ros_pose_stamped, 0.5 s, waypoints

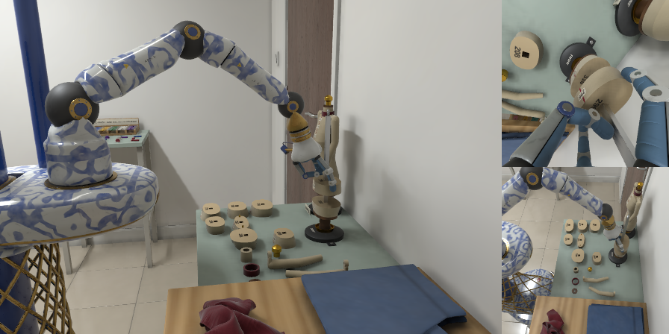R 679 150 165, 32 0 -95, 95 2 32, 90, tips 0 27 98, 61 31 147, -57 28 148. Base. Camera 331 -967 533, 13 96 -26, 99 -14 -2
pose: {position: {x: 0.6788, y: 0.1502, z: 0.1652}, orientation: {x: 0.691, y: 0.704, z: 0.112, w: 0.117}}
gripper: {position: 0.0901}
thumb: {thumb_x: 0.0000, thumb_y: 0.0271, thumb_z: 0.0983}
index: {index_x: 0.0614, index_y: 0.0309, index_z: 0.1473}
middle: {middle_x: -0.0569, middle_y: 0.0278, middle_z: 0.1478}
base: {forward: 0.0000, left: 0.0000, turn_left: 0.000}

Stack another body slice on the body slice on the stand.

pose: {position: {x: 0.6787, y: 0.1494, z: 0.1270}, orientation: {x: 0.691, y: 0.704, z: 0.113, w: 0.118}}
gripper: {position: 0.0751}
thumb: {thumb_x: 0.0000, thumb_y: 0.0271, thumb_z: 0.0988}
index: {index_x: 0.0444, index_y: 0.0277, index_z: 0.1492}
middle: {middle_x: -0.0403, middle_y: 0.0252, middle_z: 0.1488}
base: {forward: 0.0000, left: 0.0001, turn_left: 0.000}
